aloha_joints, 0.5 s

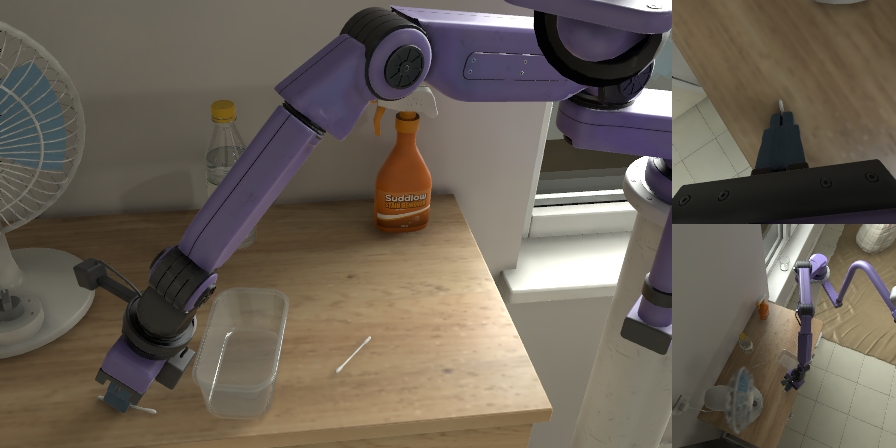R joints -24 -43 72 64 -42 30 -100, 411 542 17, 44 17 -88, 36 -93 0, 1. Camera -112 820 624, 51 -64 -57, -78 -62 0
[-0.418, -0.747, 1.263, 1.111, -0.726, 0.531, -1.751, 0.01]

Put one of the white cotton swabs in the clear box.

[-0.466, -0.705, 1.129, 1.115, -0.599, 0.736, -1.705, 0.00]
